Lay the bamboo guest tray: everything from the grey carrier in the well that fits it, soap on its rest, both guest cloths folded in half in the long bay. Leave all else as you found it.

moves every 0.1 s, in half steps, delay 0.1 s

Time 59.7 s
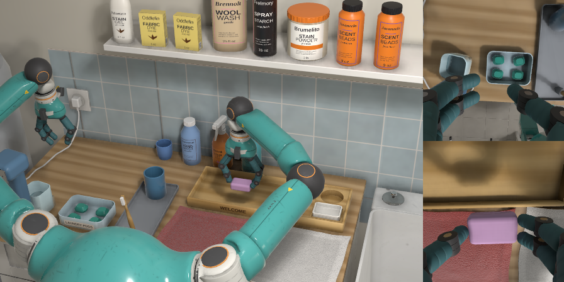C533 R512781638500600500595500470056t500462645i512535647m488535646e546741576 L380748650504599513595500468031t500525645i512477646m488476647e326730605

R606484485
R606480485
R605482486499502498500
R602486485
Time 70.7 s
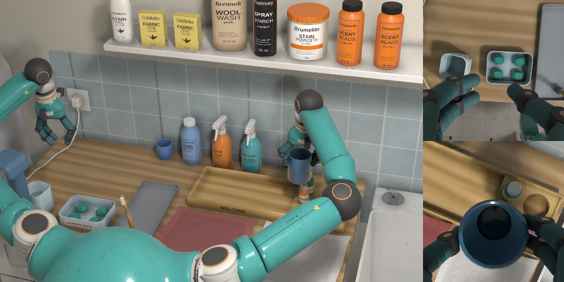C533 R554766637496595530599500512058t500461646i512537647m488536647e564738551 L380748650504599513595500468031t500525645i512477646m488476647e326730605

R592528532500492500500
R573548539499494498500
R550562538501496497500
R528572524
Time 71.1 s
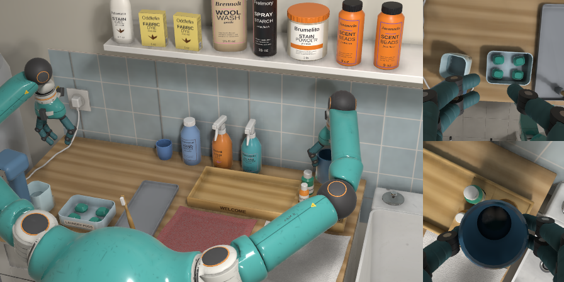C533 R574772643494595530598501518058t500461646i512537647m488536647e561741557 L380748650504599513595500468031t500525645i512477646m488476647e326730605

R513570509502498499500
R504558503
R500536500
R498514501
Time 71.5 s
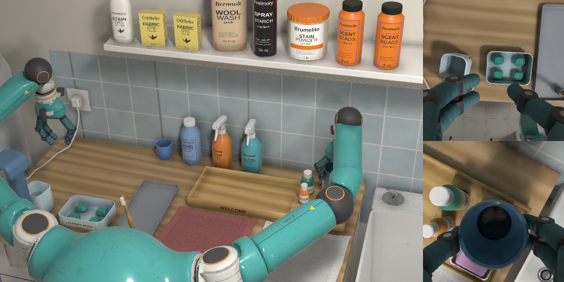C533 R578786647494595530598500520058t500461646i512537647m488536646e562747559 L380748650504599513595500468031t500525645i512477646m488476647e326730605

hold
hold
hold
R499508498
R499518498
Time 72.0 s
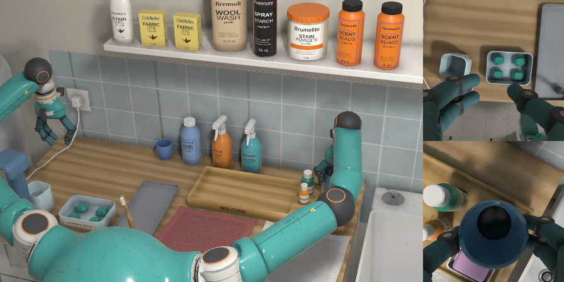C533 R578788647494595530598500519058t500461646i512537647m488536647e562748559 L380748650504599513595500468031t500525645i512477646m488476647e326730605

R499522498
R499522498
R499520498
R500518500
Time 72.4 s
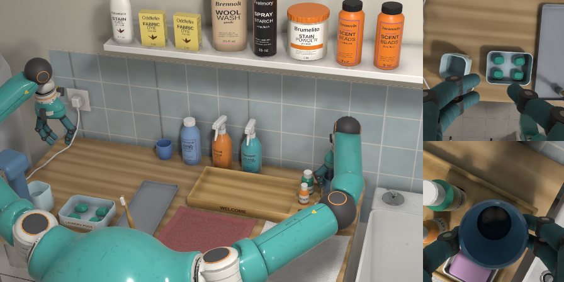C533 R578793647494595530598500519058t500461646i512537647m488536647e563750557 L380748650504599513595500468031t500525645i512477646m488476647e326730605

R500512500
hold
hold
Rt500507499i500495499m500495499
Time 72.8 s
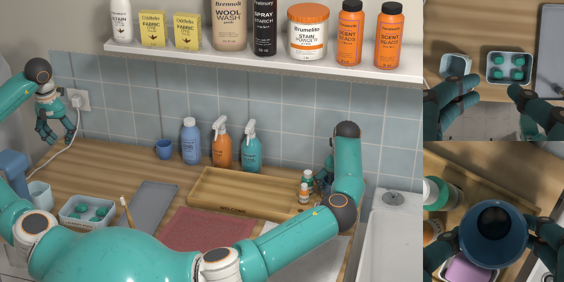C533 R578795646494595530598500519059t500461646i512537647m488536646e563751557 L380748650504599513595500468031t500525645i512477646m488476647e326730605

R500498500t500502500i500498500m500498500
Rt500499500i500501500m500501500
R500494500t500498500i500502500m500502500
R500478500t500497500i500503500m500503500
R498458501t500496500i500504500m500504500
R496436500t500492500i500509500m500510500
R486422498498502501500
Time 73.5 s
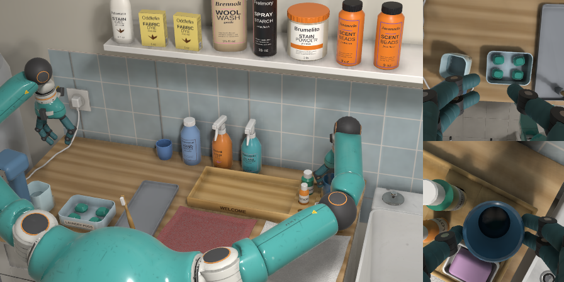C533 R578791647494595531598500519065t500458646i512540647m488539647e563749558 L380748650504599513595500468031t500525645i512477646m488476647e326730605

R458428492496504500500
R429448484496506500500
R411468478494510501500
R401480476493510504500
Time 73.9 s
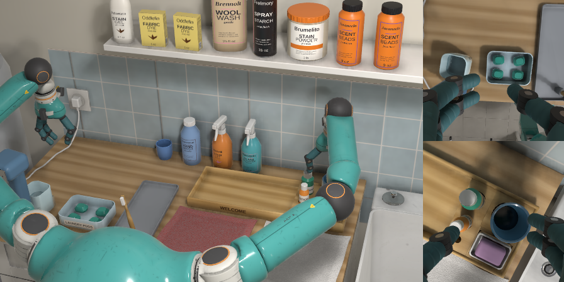C533 R569776645495596529599500517079t500451646i512548647m488548646e562743557 L380748650504599513595500468031t500525645i512477646m488476647e326730605

R396486476493510504500
R395486474492510502500
R395484474492510502500e492480506
R395486474492510502500
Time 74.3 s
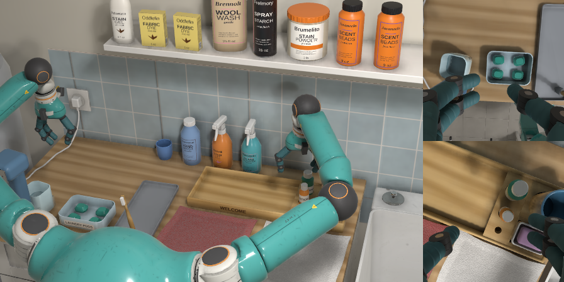C533 R547773639496597524600502509079t500451646i512548647m488548646e562740555 L380748650504599513595500468031t500525645i512477646m488476647e326730605

R396486476495510503500
R396486476495510503500
R395484474492510502500
R395486474492510502500
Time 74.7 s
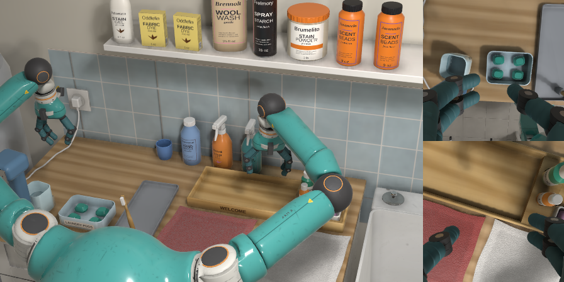C533 R525769633496598520600503501079t500451646i512548647m488548646e559737559 L380748650504599513595500468031t500525645i512477646m488476647e326730605

R395486474492510502500
R395484474494510501500e459476538
R395486474494512501500e453470539
R395486474494512501500
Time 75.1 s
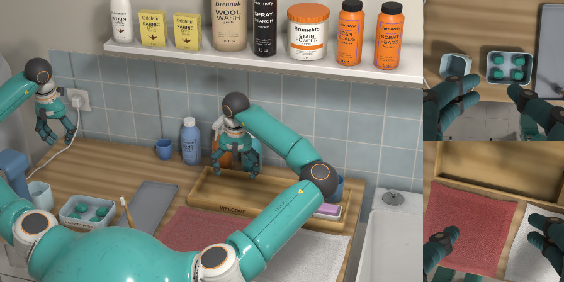C533 R502766628497599515600504493079t500451646i512548647m488548646e552733567 L380748650504599513595500468031t500525645i512477646m488476647e326730605

R395486474492510502500
R397486473492510502500
R398484475494510501500
R395484474494510501500
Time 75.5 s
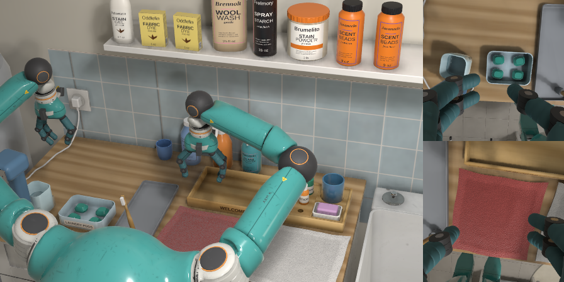C533 R479763622498599510599503485079t500451646i512548647m488548646e540727576 L380748650504599513595500468031t500525645i512477646m488476647e326729605

R395486474493510499500
R395486474493510499500
R397486473494510501500
R397486473494510501500
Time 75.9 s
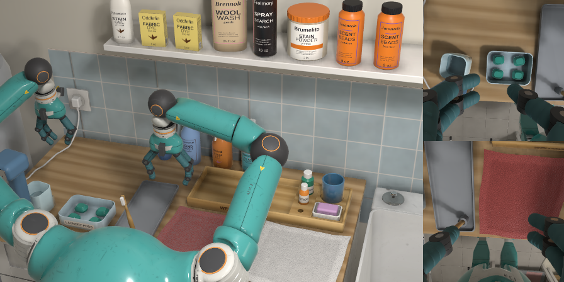C533 R457760616500600505597502477079t500451646i512548647m488548646e523722584 L380748650504599513595500468031t500525645i512477646m488476647e326729605

R400488474494510501500
R406492478496510500500e416478506
R431506483497508499500
R462518490498504501500
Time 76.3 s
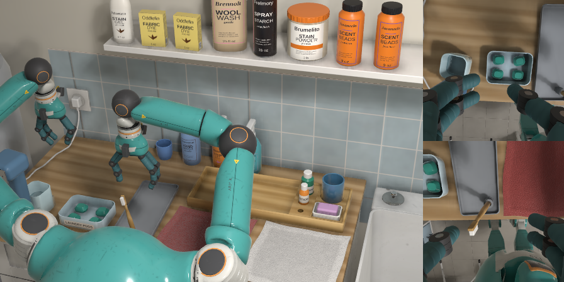C533 R435758611500600501595500470079t500451646i512548647m488548646e504718587 L380748650504599513595500468031t500525645i512477646m488476647e326730605

R487514496
R497506499
R500500500500500500500
R500500500
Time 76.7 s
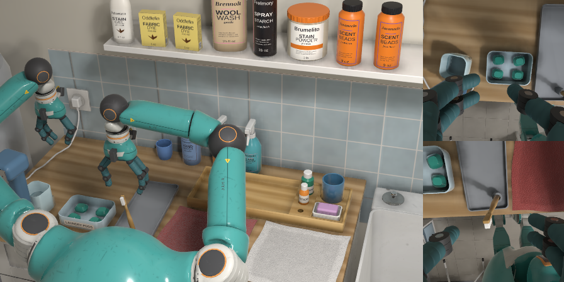C533 R430760609500600500595500468079t500451646i512548647m488548646e500718588 L380748650504599513595500468031t500525645i512477646m488476647e326730605

Rt500505500i500496500m500496500
R494504501499500494500t500513500i500488500m500488500
R487510502498500487500m500488500
R481518503498500483500t500509500i500488500m500488500
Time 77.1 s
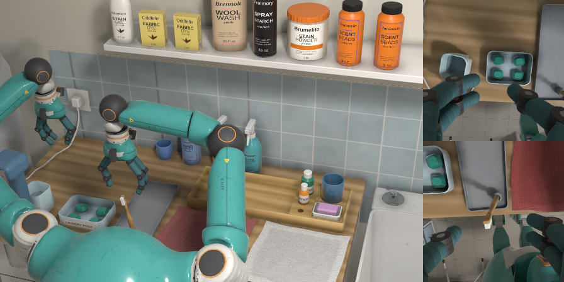C533 R430761609502600500595498468070t500456646i512544647m488544646e498718588 L380748650504599513595500468031t500525645i512477646m488476647e326730605

R483528502498500483500t500511500i500488500m500488500
R494546501499500489500t500512500i500488500m500488500
R504560500t500504499i500497499m500497500
R508566498t500503500i500497500m500498500
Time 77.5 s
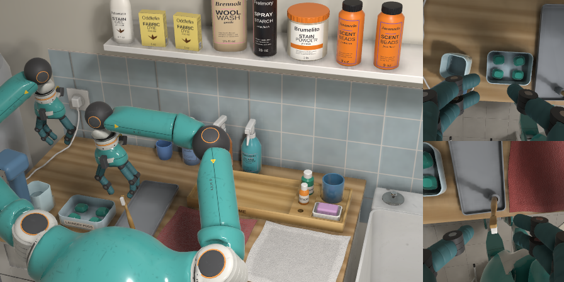C533 R427767610513599498594488468041t500470646i512529647m488529647e490720589 L380748650504599513595500468031t500525645i512477646m488476647e326730605

R508568498t500504499i500497499m500498499
R508566498t500510498i500493499m500493499
R508562498t500502500i500499500m500499500
R506550499t500505499i500496500m500496500
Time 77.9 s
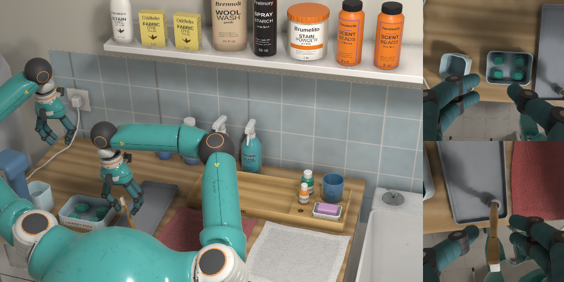C533 R429782610513599498594488468031t500476645i512525646m488525646e493727592 L380748650504599513595500468031t500525645i512477646m488476647e326730605

R504536500t500497501i500501501m500500501
R502520499
hold
R500500500
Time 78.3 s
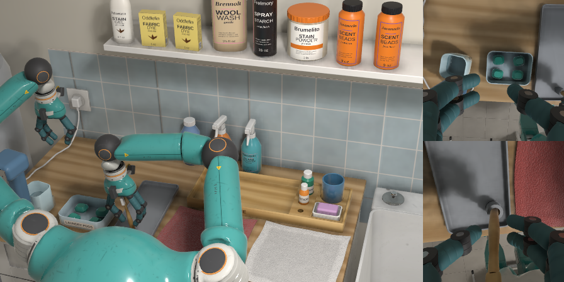C533 R430790610513599498594488468029t500477645i512524647m488524647e495731594 L380748650504599513595500468031t500525645i512477646m488476647e326730605

Rt500499500
Rt500504500i500495500m500495500
Rt500505500m500494500
Ri500494500m500494500
Rt500505500i500494500m500494500
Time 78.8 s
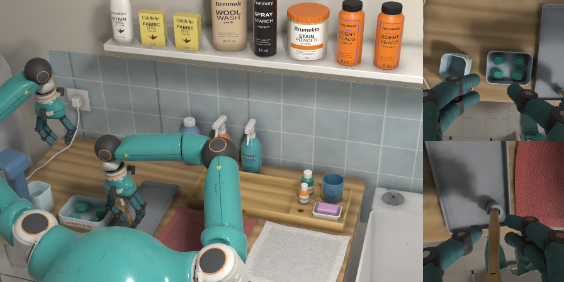C533 R430790610513599498594488468023t500479645i512520647m488519647e495731594 L380748650504599513595500468031t500525645i512477646m488476647e326730605

Rt500505500i500494500m500494500
Rt500505500i500494500m500494500
Rt500505500i500494500m500494500
Rt500505500i500494500m500494500
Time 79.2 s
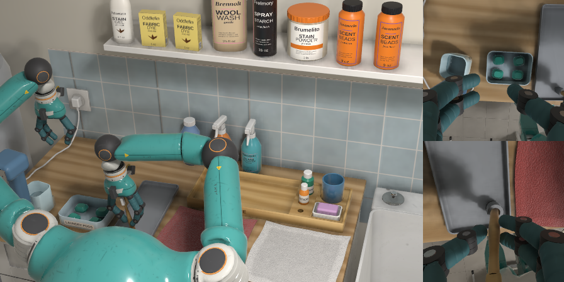C533 R430790610513599498594488468011t500485645i512513647m488513647e495731594 L380748650504599513595500468031t500525645i512477646m488476647e326730605

Rt500505500i500494499m500494499
Rt500501500i500494499m500494499
Rt500502499i500498499m500497499
Rt500506497i500497498m500496498
